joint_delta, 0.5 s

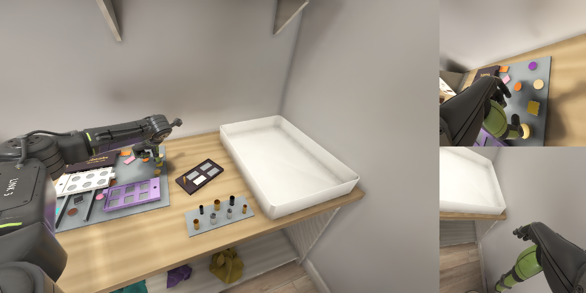R joints 88 82 -60 134 -100 87 -130, 379 -303 242, 0 0 -100, 100 0 0, 96, tips 15 -12 123, 21 106 124, 4 106 125, -13 107 122, -28 104 102. L joints 84 63 -95 84 53 -92 102, 496 506 52, -8 2 -100, -18 -98 0, 23, tips 16 -21 106, 17 -73 107, 6 -43 74, -10 -40 66, -21 -39 59. Torso joints 344. Base. Camera 101 34 546, 73 31 -61, 39 -92 0

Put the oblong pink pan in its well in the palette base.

L454545532321498649394499t499499500i500500500m500500500r500500500l500500500 B500500500
